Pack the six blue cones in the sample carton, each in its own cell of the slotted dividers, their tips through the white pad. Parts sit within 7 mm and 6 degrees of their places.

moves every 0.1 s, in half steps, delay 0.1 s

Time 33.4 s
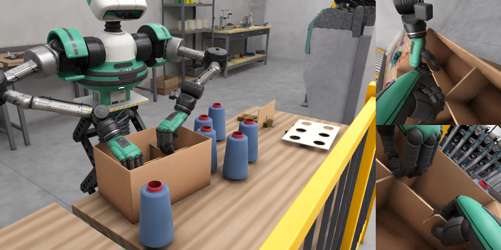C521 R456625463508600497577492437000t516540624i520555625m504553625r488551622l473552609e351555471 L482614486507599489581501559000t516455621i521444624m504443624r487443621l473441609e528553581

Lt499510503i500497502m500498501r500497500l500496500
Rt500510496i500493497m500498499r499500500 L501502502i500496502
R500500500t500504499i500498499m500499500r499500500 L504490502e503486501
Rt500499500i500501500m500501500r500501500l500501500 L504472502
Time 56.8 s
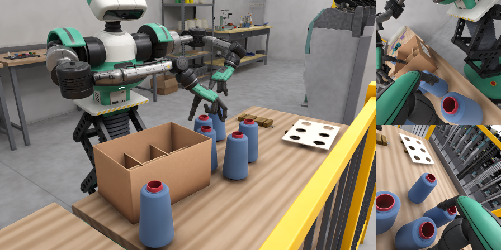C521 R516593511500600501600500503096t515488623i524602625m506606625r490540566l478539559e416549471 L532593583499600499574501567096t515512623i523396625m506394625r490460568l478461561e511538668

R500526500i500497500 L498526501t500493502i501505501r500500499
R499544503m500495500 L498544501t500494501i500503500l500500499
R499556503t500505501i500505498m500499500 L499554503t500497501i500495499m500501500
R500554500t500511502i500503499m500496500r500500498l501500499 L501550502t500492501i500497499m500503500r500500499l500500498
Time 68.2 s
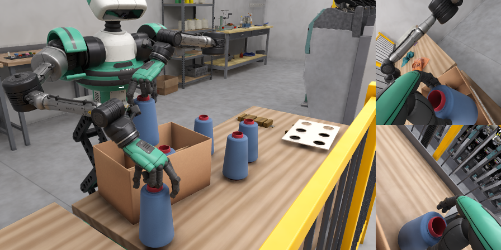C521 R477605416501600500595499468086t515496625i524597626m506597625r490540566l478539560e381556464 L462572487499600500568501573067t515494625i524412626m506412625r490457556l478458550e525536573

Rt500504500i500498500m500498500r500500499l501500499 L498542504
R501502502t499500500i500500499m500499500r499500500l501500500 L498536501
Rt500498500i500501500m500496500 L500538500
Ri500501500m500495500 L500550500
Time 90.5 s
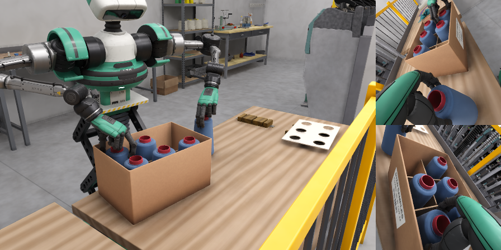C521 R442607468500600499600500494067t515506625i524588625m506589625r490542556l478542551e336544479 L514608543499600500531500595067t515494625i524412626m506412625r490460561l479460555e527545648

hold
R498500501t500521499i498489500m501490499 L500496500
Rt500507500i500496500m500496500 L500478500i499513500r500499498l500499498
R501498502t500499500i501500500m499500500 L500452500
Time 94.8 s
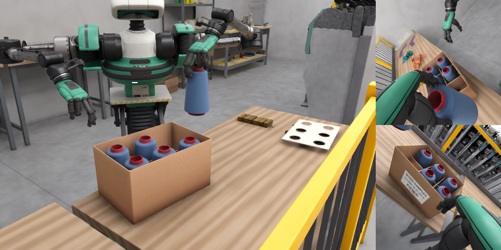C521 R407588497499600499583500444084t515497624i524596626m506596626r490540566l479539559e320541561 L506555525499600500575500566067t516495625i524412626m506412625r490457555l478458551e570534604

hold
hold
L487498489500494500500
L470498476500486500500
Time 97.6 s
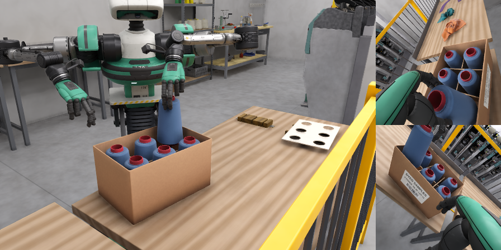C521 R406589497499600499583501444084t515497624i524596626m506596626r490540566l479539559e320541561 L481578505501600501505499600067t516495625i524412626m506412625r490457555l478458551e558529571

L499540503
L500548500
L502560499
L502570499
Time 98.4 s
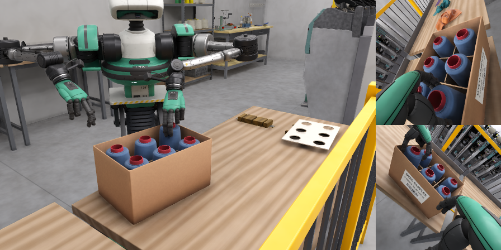C521 R406589497499600499583501444084t515497624i524596626m506596626r490540566l479539559e320541561 L482602505501600501505499600067t516495625i524412626m506412625r490457555l478458551e557539569

L500520500
L500508500
hold
hold
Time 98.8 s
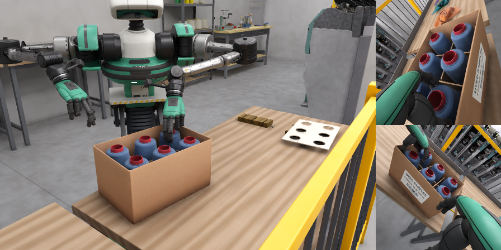C521 R406589497499600499583500444084t515497624i524596626m506596626r490540566l479539559e320541561 L481607505500600501505499600067t516495625i524412626m506412625r490457555l478458551e557541569

hold
Lt500480499i499510500m500511499
Lt500493500i500503500m500504500
Lt500501500i500499500m500499500
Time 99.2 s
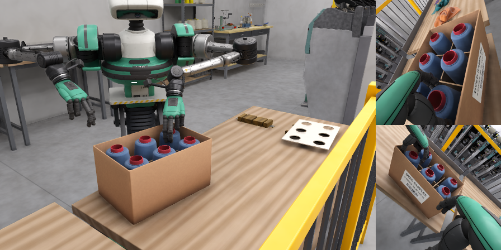C521 R406589497499600499583500444084t515497624i524596626m506596626r490540566l479539559e320541561 L481607505500600501505499600067t516495625i524412626m506412625r490457555l478458551e557541569

L500492500t500501500i500498500m500499500
L500472500t500501500i500498500m500498500
L501450502500498500500i500499500m500499500
L509434504500492500500t500503500i500496500m500496500
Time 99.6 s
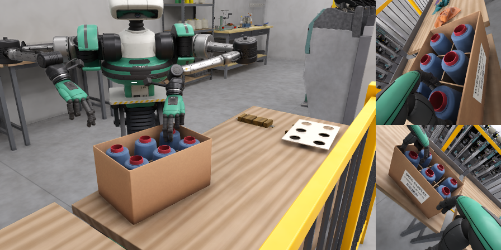C521 R406589497499600499583500444084t515497624i524596626m506596626r490540566l479539559e320541561 L481605505500600501505499600071t516497625i524411626m507411626r490457556l478458551e557540569

L522430510500486500500t500505500i500495500m500494500r500502504l500502504e508464518
L555448519500480500500i499495500l500501503
L586472528500476500500r500502507l501502506
L600492537500478500500r500500504
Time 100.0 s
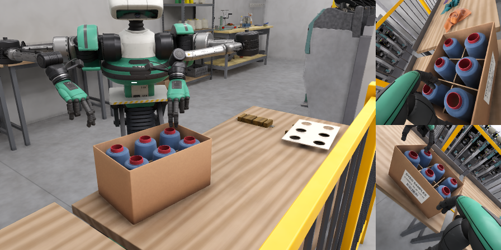C521 R406589497499600499583500444084t515497624i524596626m506596626r490540566l479539559e320541561 L488591507500600501495499600081t515501625i524406626m507405626r490459558l478459553e561535575

L603504537502482499500r500500503l500500503
L602514536502486499500r500500502l500500502
L602518536500488500500r500500502l500500502
L600520537500488500500r500500502
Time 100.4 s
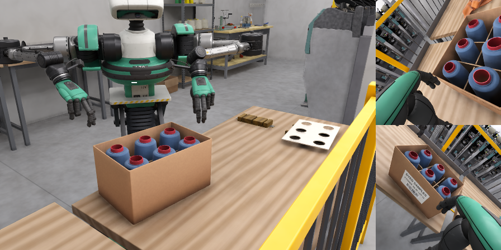C521 R406589497499600499583500444084t515497624i524596626m506596626r490540566l479539559e320541561 L510592515500600501481499598083t515502625i524404626m507405626r490459563l478460557e569538596

L600520537502488499500r500500502
L600522537502486499500
L600524537500484500500r500501501l501501501
L599524539500484500500
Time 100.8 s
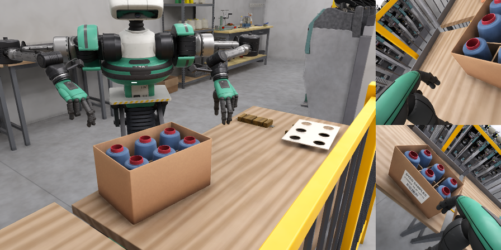C521 R406589497499600499583500444084t515497624i524596626m506596626r490540566l479539559e320541561 L532596523500600501472499596083t515502625i524404626m507405626r490459565l478460559e569542619

Re501500502 L598522540499484498500e480514577
L597522543499484498500e478516569
L595522544500484500500e475510561
L594524547500484500500e476504554
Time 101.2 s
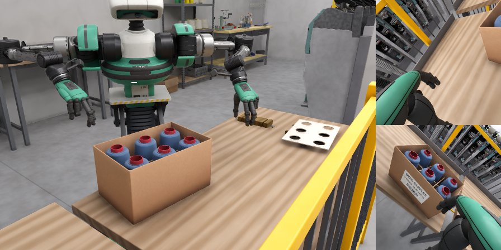C521 R406589497499600499583500444084t515497624i524596626m506596626r490540566l479539559e320541561 L553601531500600500460500592083t515502625i524404626m507405626r490460566l479461560e565545637

L594522547500484500500e476504546
L594524550500484500500e478502538
L594524550500484500500e481500534
L592522551500484500500e482502529
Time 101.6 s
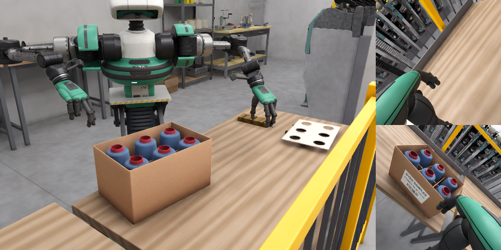C521 R406589497499600499583500444084t515497624i524596626m506596626r490540566l479539559e320541561 L574607542500600500449500586083t515502625i524404626m507405626r490460566l479461560e560545647

L591524553500484500500e486502520
L590524554502484499500e488500519
L589522557501484497500e488502516
L587522558499484498500
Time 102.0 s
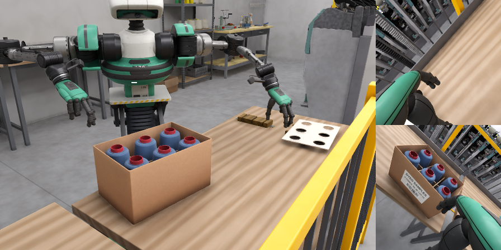C521 R406589497499600499583500444084t515497624i524596626m506596626r490540566l479539559e320541561 L595612553499600500439499580083t515502625i524404626m507405626r490460566l479461560e557545652

L587522558500484500500
L587522558500484500500
L587524558499484498500e500506500
L586522561499484498500e505512493
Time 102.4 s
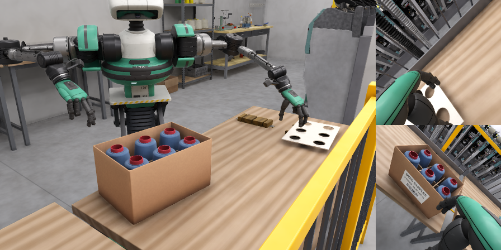C521 R406589497499600499583500444084t515497624i524596626m506596626r490540566l479539559e320542561 L614617566499600500430500572083t515502625i524404626m507405626r490460566l479461560e556545653

L586522561500484500500
L586524561500484500500
L584520557499484498500
L574518552501486497500
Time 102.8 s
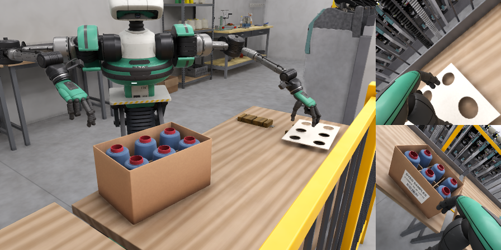C521 R406589497499600499583500444084t515497624i524596626m506596626r490540566l479539559e320542561 L633622579499600499422500563083t515502625i524404626m507405626r490460566l479461560e558547651

L562516543501488497500
L542510529500492500500
L524504518500496500500
L511502507
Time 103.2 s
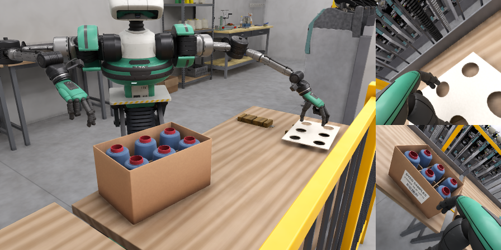C521 R406589497499600499583500444084t515497624i524596626m506596626r490540566l479539559e320542561 L647626589500600499417500555083t515502625i524404626m507405626r490460566l479461560e561548645

hold
hold
hold
hold
L499516498
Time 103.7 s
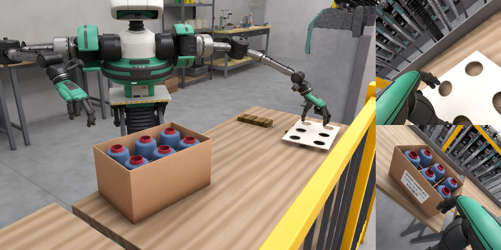C521 R406589497499600499583500444084t515497624i524596626m506596626r490540566l479539559e320542561 L648626590500600499417500555083t515502625i524404626m507405626r490460566l479461560e561548644

L498534497500498500500
L498544497e508512482
L499546498t500498500i500501500m500502500e506514483
L499538498t500496500i500507500m500505500
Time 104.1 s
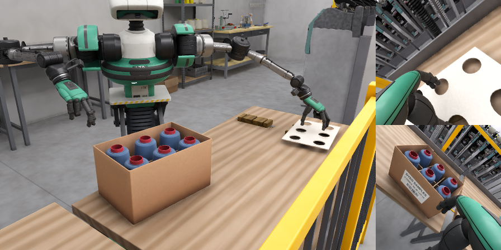C521 R406589497499600499583501444084t515497624i524596626m506596626r490540566l479539559e320541561 L648633589500600500416500554083t515502625i524404626m507405626r490460566l479461560e562550642

L499530503i500504500
L502512499t499496500i500503500m500505500
L500504500t499496500i500503500m500505500
L500502500m500505500
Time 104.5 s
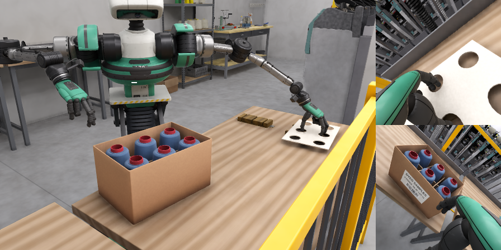C521 R406589497499600499583500444084t515497624i524596626m506596626r490540566l479539559e320541561 L648639589500600500416500554074t515498625i524409626m507409626r490460566l479461560e564551639

Lt500496500i500503500m500505500
Lt500497500i500503500m500505500
Lt500497500i500503500m500505500
Lt500497500i500503500m500505500
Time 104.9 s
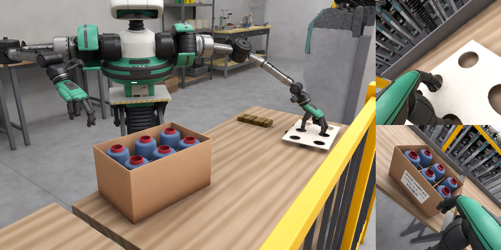C521 R406589497499600499583500444084t515497624i524596626m506596626r490540566l479539559e320541561 L648639589500600499416500554065t515494625i523413626m506416626r490460566l479461560e564551639

Lt500496500i500504500m500505500
Lm500505500
Lt500496500i500504500m500506500
Lt500496500i500504500m500501500
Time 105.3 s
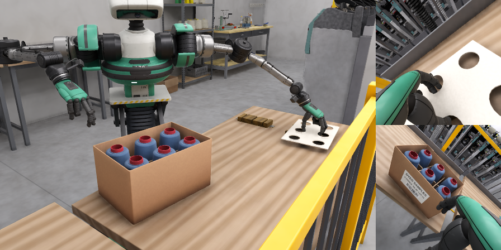C521 R406589497499600499583500444084t515497624i524596626m506596626r490540566l479539559e320541561 L648639589500600499416500554056t515490625i523417626m506421626r490460566l479461560e564551639

Lt500501500i500504500
Li500505500
Li500505500
Li500506500
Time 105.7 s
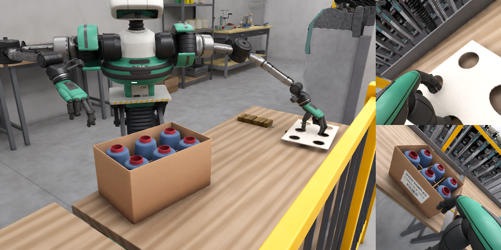C521 R406589497499600499583500444084t515497624i524596626m506596626r490540566l479539559e320541561 L648639589500600499416500554054t515491625i523421626m506422626r490460566l479461560e564551639

Lt500495499i500502499m500503499
Lt501484499i500505499m500508498r500500498l500499498
Lt502474497i499509498m499512497r500500497l501500497
Lt502473496i499513498m499512497
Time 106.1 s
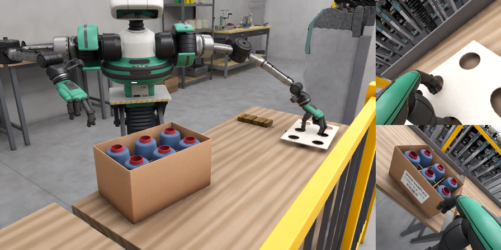C521 R406589497499600499583500444084t515497624i524596626m506596626r490540566l479539559e320541561 L648639589500600499416500554052t515490624i524424625m507423625r490460566l479461559e564551639

Lt502472495i499515497m499514496r500500497l501499497
Lr500500497l501500497
hold
Lr500500497l500500498
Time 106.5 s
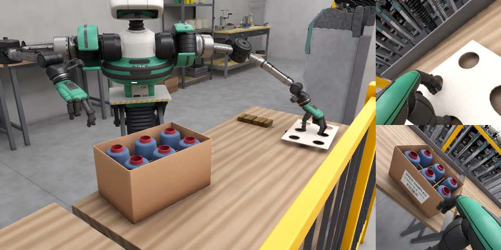C521 R406589497499600499583500444084t515497624i524596626m506596626r490540566l479539559e320541561 L648639589500600499416500554050t515488624i524424625m506424625r490460562l479460555e564551639

L497488499
L496468498500502500500i498515497r500499497l500499498
L480450489
L453438472500504500500
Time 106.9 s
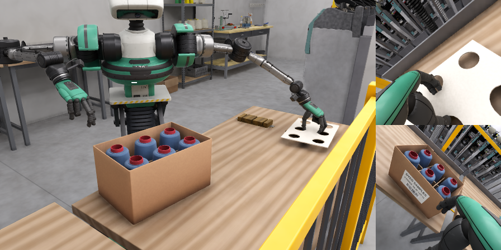C521 R406589497499600499583501444084t515497624i524596626m506596626r490540566l479539559e320541561 L648636589500600499416500555050t515489624i524424625m506424625r490460559l479460553e563550640

L435438459500506500500t501473495r500499498l500499499
L422446450e476486542
L415456445501502502500e478492534
L411462443501504502500m500514496r499498499l500499499e481496527
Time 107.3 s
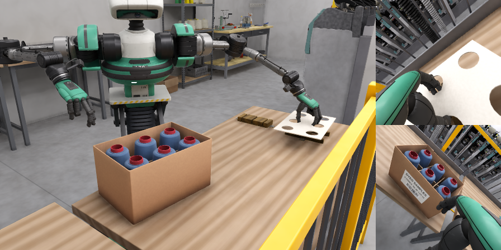C521 R406589497499600499583500444084t515497624i524596626m506596626r490540566l479539559e320541561 L635624581500600500418501557050t515489624i523424625m506424625r490459557l478459552e558546650

L408468442
L408468442498502501500
L408472442
L408474442501504502500e502502499
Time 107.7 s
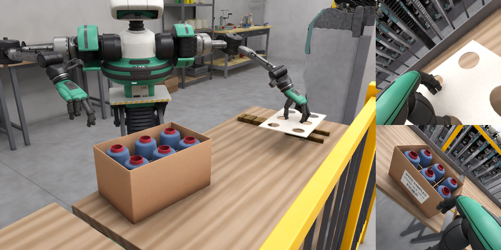C521 R406589497499600499583500444084t515497624i524596626m506596626r490540566l479539559e320542561 L615616568501600500419501559050t515489624i523424625m506424625r490457556l478458551e555544655

L408474442e507506492
L408476442501504502500e512506484
L408476442
L408474442498504501500
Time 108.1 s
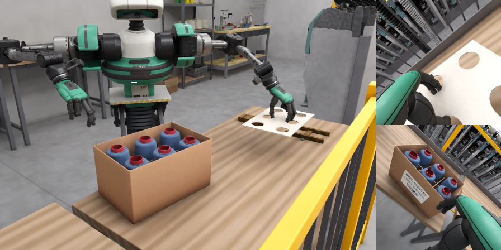C521 R406589497499600499583501444084t515497624i524596626m506596626r490540566l479539559e320541561 L595610556500600500421500561050t515489624i523424625m506424625r490457556l478458551e556545653

L407474441
L408474442501504502500
L408474442501504502500
L408474442500504500500
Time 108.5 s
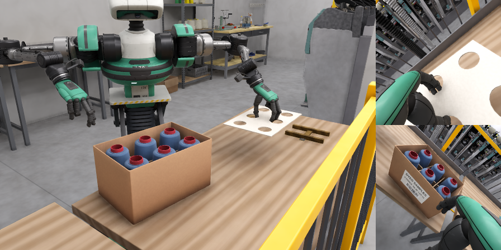C521 R406589497499600499583500444084t515497624i524596626m506596626r490540566l479539559e320542561 L575605543500600500422500563050t515489624i523424625m506424625r490457556l478458551e562544644

L408474442500504500500
L408474442
L408474442501504502500
L407472441500504500500
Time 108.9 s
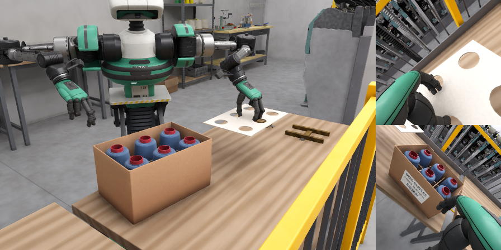C521 R406589497499600499583501444084t515497624i524596626m506596626r490540566l479539559e320542561 L554599531500600500423500564050t515489624i523424625m506424625r490457556l478458551e568543626

L408474442500504500500e505478386
L408474442
L408472442498504501500
L407476443
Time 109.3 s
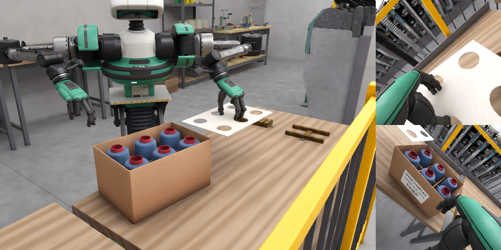C521 R406589497499600499583500444084t515497624i524596626m506596626r490540566l479539559e320541561 L534593518500600500425500566050t515489624i523424625m506424625r490457556l478458551e569539601

L408474442500504500500
L408474442501504502500e456478396
L407474443501504502500e448476403
L407474443498504501500e436478406
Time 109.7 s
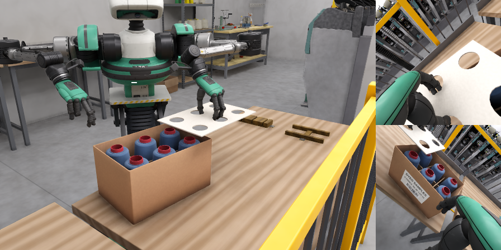C521 R406589497499600499583501444084t515497624i524596626m506596626r490540566l479539559e320541561 L514588505499600500427499568050t515489624i523424625m506424625r490457556l478458551e562535577

L407478443e431484413
L408482442498502501500e426488421
L407488443500504500500
L407496443500504500500
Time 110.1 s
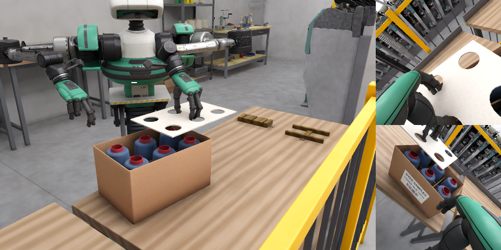C521 R406588497499600499583500444084t515497624i524596626m506596626r490540566l479539559e320541561 L494583493499600500428499570050t515489624i523424625m506424625r490457556l478458551e547531558

L410510446498506501500
L417530449498506501500e422512453
L438542462498506501500
L469546479
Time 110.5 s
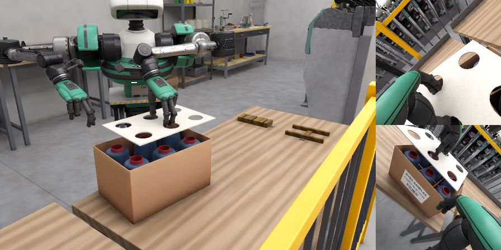C521 R406589497499600499583501444084t515497624i524596626m506596626r490540566l479539559e320541561 L474586481499600501431499572050t515489624i523424625m506424625r490457556l478458551e529532545

L492536493498502501500
L499516498
hold
hold
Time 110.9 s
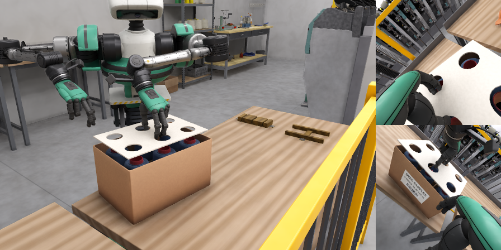C521 R406589497499600499583501444084t515497624i524596626m506596626r490540566l479539559e320541561 L469593478499600500432499574050t515489624i523424625m506424625r490457556l478458551e524536543

hold
L505506497
L510514494
L509518495502500499500
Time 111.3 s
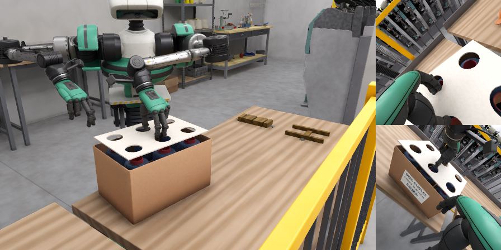C521 R406589497499600499583500444084t515497624i524596626m506596626r490540566l479539559e320541561 L470594477499600500432499574050t515489624i523424625m506424625r490457556l478458551e525536543

L503516498
L499516498
L500516500
hold
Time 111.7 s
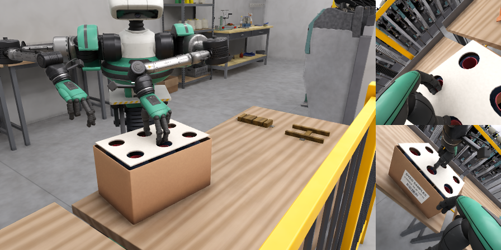C521 R406589497499600499583500444084t515497624i524596626m506596626r490540566l479539559e320541561 L471598477499600501432499574050t515489624i523424625m506424625r490457556l478458551e525538542

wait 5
L500498500
hold
hold
hold
L498500501
L496500500498502501500t501479497i499511498m500511497
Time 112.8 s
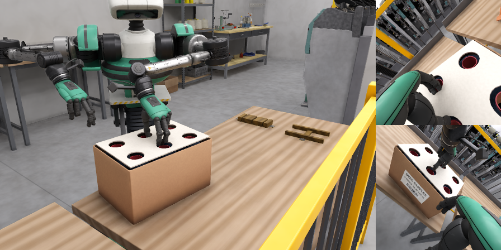C521 R406589497499600499583500444084t515497624i524596626m506596626r490540566l479539559e320541561 L471599477499600501432499574050t515489624i523424625m506424625r490457556l478458551e525539542

Lt500493500i500504500m500504500
L500498500t500501500i500499500m500499500
Lt500501500
Lt500501500i500498500m500498500
